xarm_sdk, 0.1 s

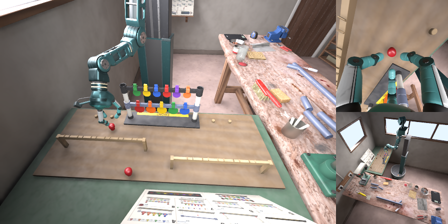R 481 -55 91, 0 0 -100, -99 -17 0, 45, tips 0 -31 152, 27 16 153, -26 15 152. Base. Camera 888 318 612, -69 -16 -71, -23 97 1
arm.set_servo_cartesian([481.1, -55.1, 90.7, -179.9, 0.2, -80.3])
arm.set_gripper_position(261)
arm.move_thumb(0.0, -31.2, 152.0)
arm.move_index(27.0, 15.6, 152.5)
arm.move_middle(-26.4, 15.2, 152.2)
base.move(0.0, 0.0, 0.0)

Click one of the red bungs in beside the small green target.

arm.set_servo_cartesian([481.2, -55.1, 85.2, -179.9, 0.1, -80.2])
arm.set_gripper_position(260)
arm.move_thumb(0.0, -31.3, 152.0)
arm.move_index(27.0, 15.8, 152.5)
arm.move_middle(-25.6, 15.3, 152.4)
base.move(0.1, 0.0, 0.0)
